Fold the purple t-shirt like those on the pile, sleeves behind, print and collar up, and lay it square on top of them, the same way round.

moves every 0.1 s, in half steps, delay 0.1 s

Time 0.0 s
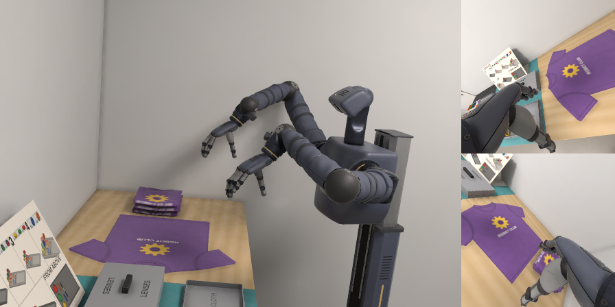C512 R501604750500600500404500472096t515488623i521606624m504606625r487607622l472604602e568543824 L525612656500600500596500528096t515512623i521394624m504394625r487393622l472396602e585583593

hold
B500500503
B500500510
B500500520
B500500530
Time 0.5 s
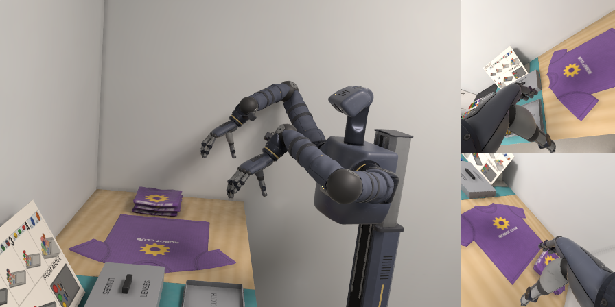C512 R500604747500600500405500470096t515488623i521606624m504606625r487607622l472604602e567543823 L526612655500600500595500530096t515512623i521394624m504394625r487393622l472396602e586583593

R502500496 L502500496 B500500540
B500500549
R500500497 B500500557
L501500499 B500500563
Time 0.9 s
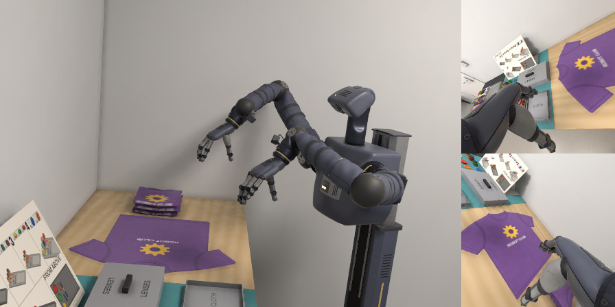C512 R498604730500600500409500458096t515488623i521606624m504606625r487607622l472604602e556543815 L535612642500600500591500542096t515512623i521394624m504394625r487393622l472396602e601583588

B500500569
R501498499 B500500574
B500500578
B500500580
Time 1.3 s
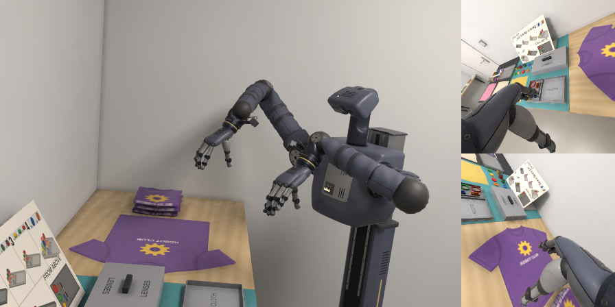C512 R499604698500600500422500437096t515488623i521606624m504606625r487607622l472604602e534543792 L557612621500600500578500563096t515512623i521394624m504394625r487393622l472396602e636583585

L503500500 B500500581
R500500500 B500500582
B500500581
B500500578
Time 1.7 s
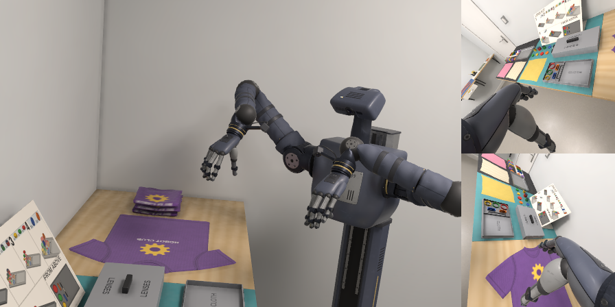C512 R507604670500600500437500422096t515488623i521606624m504606625r487607622l472604602e522543773 L580612607500600500563500578096t515512623i521394624m504394625r487393622l472396602e661583588

B500500574
B500500569
B500500562
B500500555
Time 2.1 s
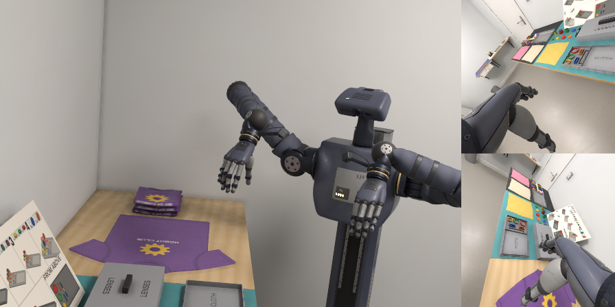C512 R521604644500600500455500411096t515488623i521606624m504606625r487607622l472604602e513543747 L605612599500600500545500589096t515512623i521394624m504394625r487393622l472396602e690583598

L497500500 B500500547
R499500501 B500500539
R497500503 B500500529
L499498501 B500500520
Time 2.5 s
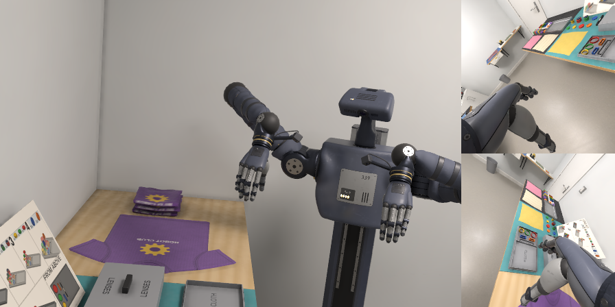C512 R532604630500600500468500405096t515488623i521606624m504606625r487607622l472604602e511543730 L622612596500600500532500595096t515512623i521394624m504394625r487393622l472396602e707583608

B500500509
R500500503 B506500502
L497500500 B518500499
R497502497 B533500499
